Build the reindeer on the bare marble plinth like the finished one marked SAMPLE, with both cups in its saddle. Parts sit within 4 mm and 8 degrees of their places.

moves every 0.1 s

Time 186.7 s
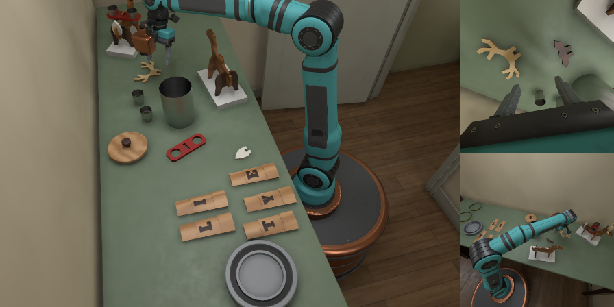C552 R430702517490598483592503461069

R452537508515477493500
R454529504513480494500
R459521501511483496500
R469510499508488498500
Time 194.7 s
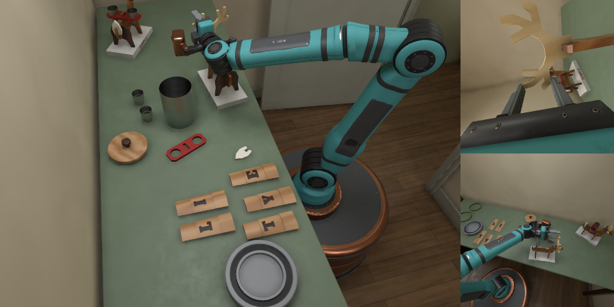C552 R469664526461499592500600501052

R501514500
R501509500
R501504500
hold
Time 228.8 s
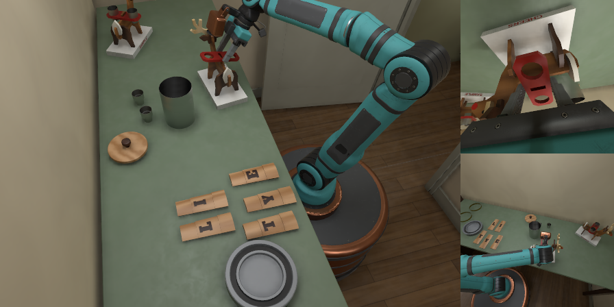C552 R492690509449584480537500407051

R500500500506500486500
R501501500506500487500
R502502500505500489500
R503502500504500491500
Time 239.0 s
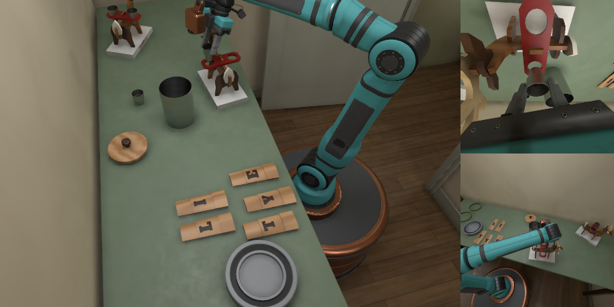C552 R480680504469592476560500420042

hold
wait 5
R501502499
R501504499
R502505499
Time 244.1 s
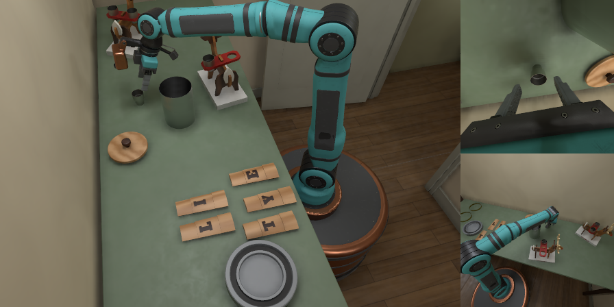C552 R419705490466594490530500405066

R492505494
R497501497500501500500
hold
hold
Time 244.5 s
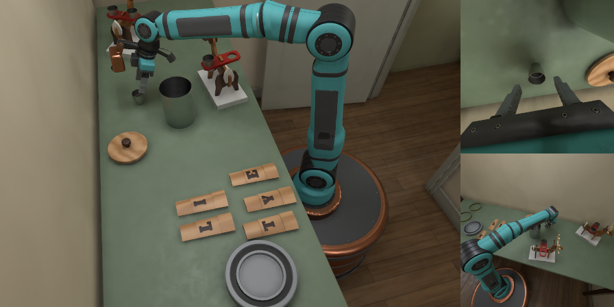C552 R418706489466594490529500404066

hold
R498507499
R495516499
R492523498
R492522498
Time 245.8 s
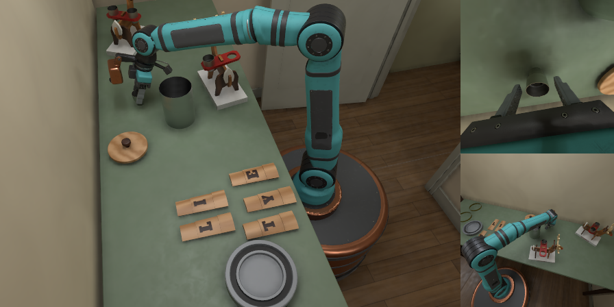C552 R413718488466594490529500404066

R501499499500499500460
R501499500500500500460
R501499500500500501490
R501498500500500501490
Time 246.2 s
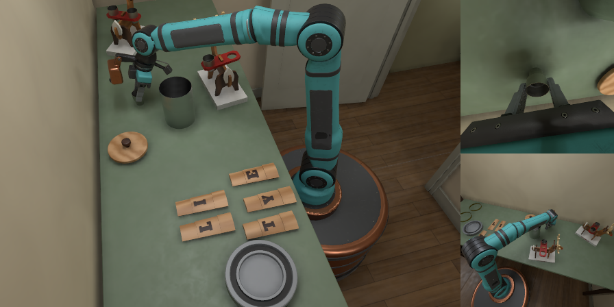C552 R413718488466594490530500405042

R502495499500500500490
R501490499
R501482499
R501475499
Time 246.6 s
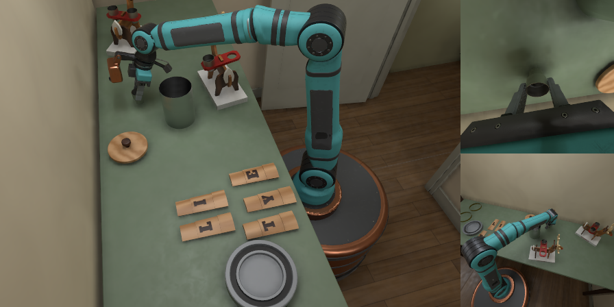C552 R413715488466594490530500405042

R501470500
R502469500
R501478500
R501488499
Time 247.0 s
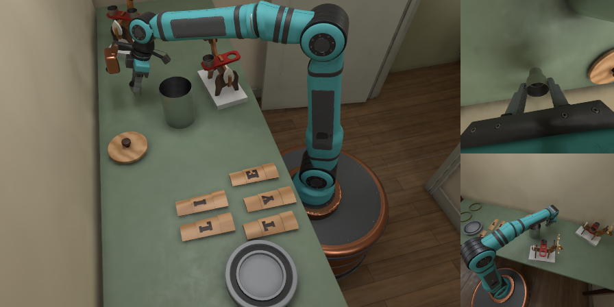C552 R413706488466594490530500405042

hold
hold
hold
R503493500
R505486501500501500500
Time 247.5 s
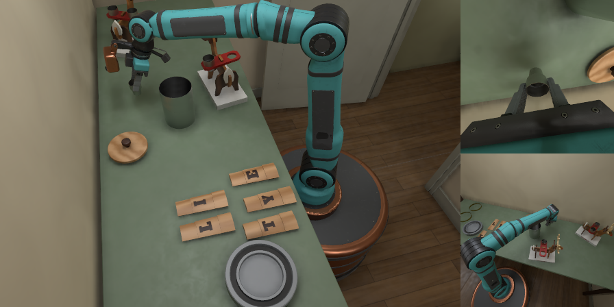C552 R413705488466594490530500405042

R514474504500503501500
R524464508500506501500
R538455513500509500500
R549451516500512500500
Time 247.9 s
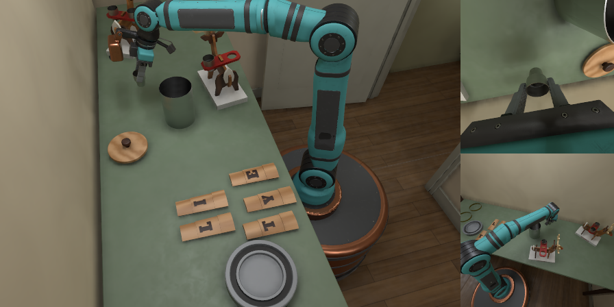C552 R420694491465593491524500403042

R558453519501514500500
R564456520501516500500
R567461521501517499500
R569466521500518499500
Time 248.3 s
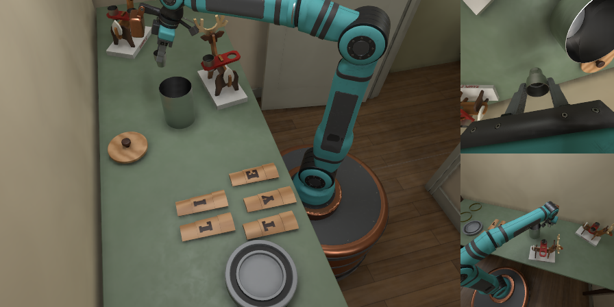C552 R442679498464593498506500400042

R572473521500518499500
R574478521500518500500
R576485521501518500500
R577493521501518499500
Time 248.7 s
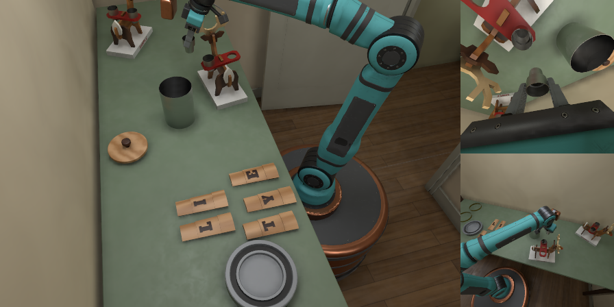C552 R467670505464593506484500401042

R576504520501516499500
R572513518500514499500
R561520515500511499500
R548523511500509499500
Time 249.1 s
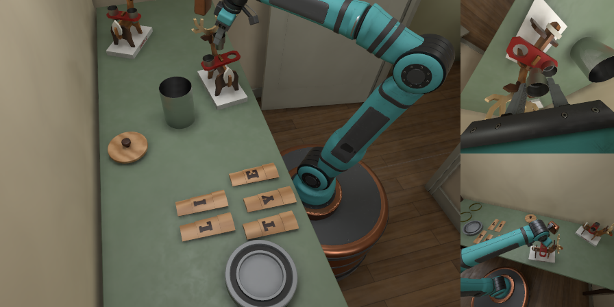C552 R490673511466593511468500405042

R532521508501506499500
R520515505
R510508503
hold
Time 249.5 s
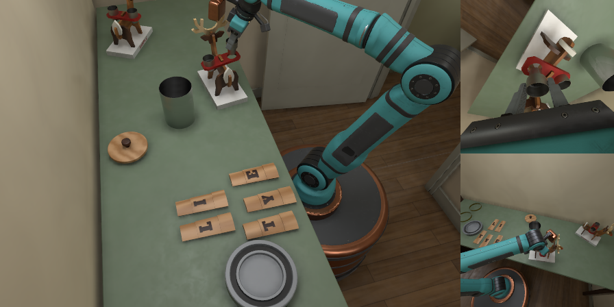C552 R501680513468594514461501408042

hold
R501499500
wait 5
R500501501
R500502501499500500500
R500504501
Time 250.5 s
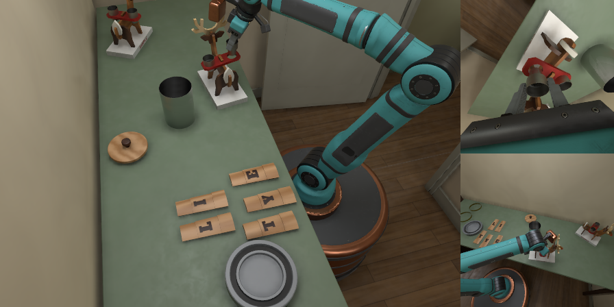C552 R501681513468594514462501408042

R501504501
R501505500
R501506500
R501510500
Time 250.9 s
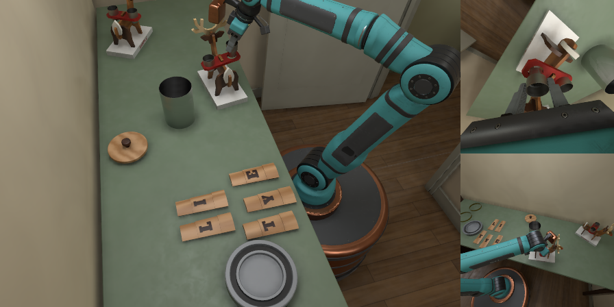C552 R501683513468594513462500408042

R501514500
R501515500
R501512500
R502509500
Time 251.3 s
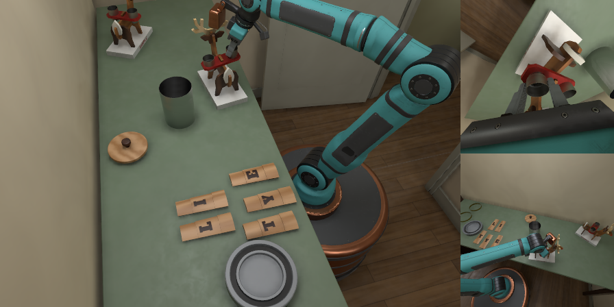C552 R501688513468594513462500408042

R502507500
R502504501
R502503501
hold
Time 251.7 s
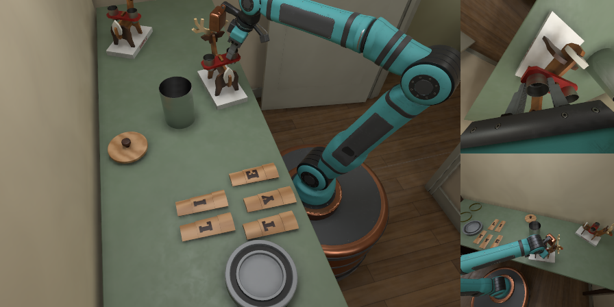C552 R501690514468594513462500408042

R501501500
R501500500
hold
hold
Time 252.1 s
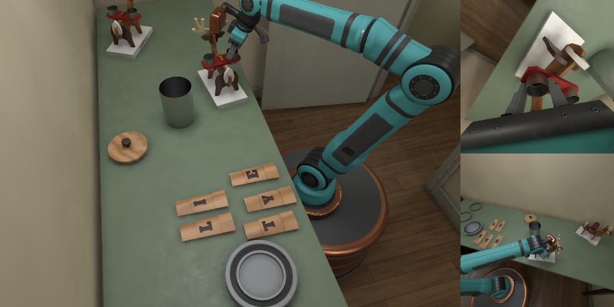C552 R501690514468594513462500408042

R501499500500500500511
hold
hold
hold
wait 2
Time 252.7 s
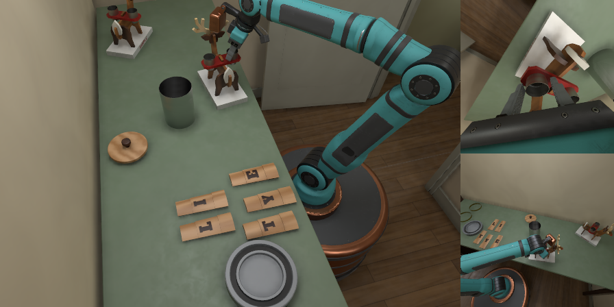C552 R501690514468594513462500408053

R503494499
R505487498
R509473497
R512461496
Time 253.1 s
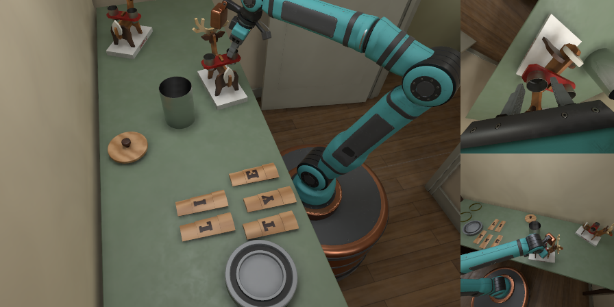C552 R503685513468594513462500408053

R515447495
R515440495500500500540
R513441495500500500540
R511450496500500500540
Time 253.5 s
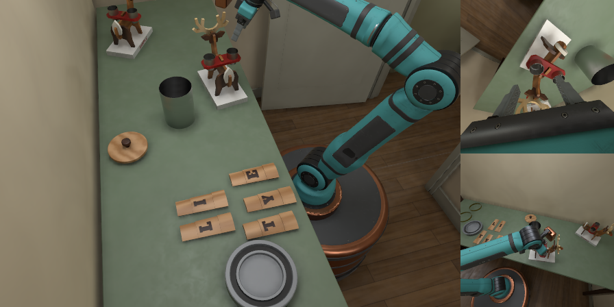C552 R507665511468594514462500408084

R508464497500500500537
R506476498
hold
R502495500
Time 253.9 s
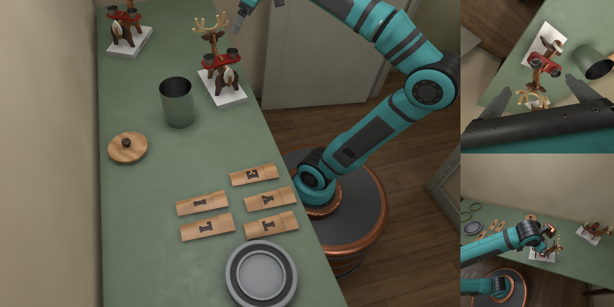C552 R509657510468594514462500408110

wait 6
R501499501
hold
hold
R501500501
hold
hold
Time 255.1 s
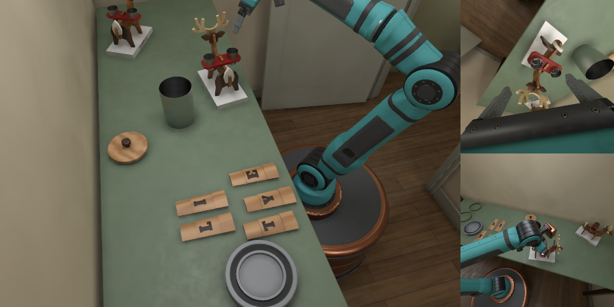C552 R509657510468594514462500408110

hold
hold
hold
hold
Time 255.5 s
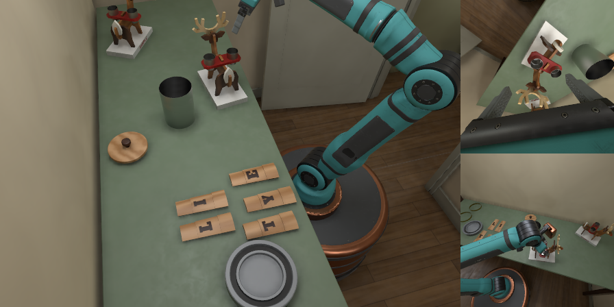C552 R509657510468594514462500408110

hold
hold
hold
hold
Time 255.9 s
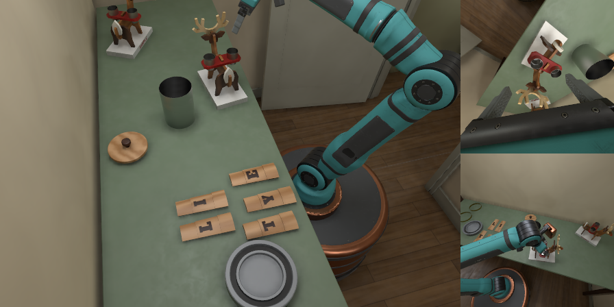C552 R509657510468594514462500408110

done
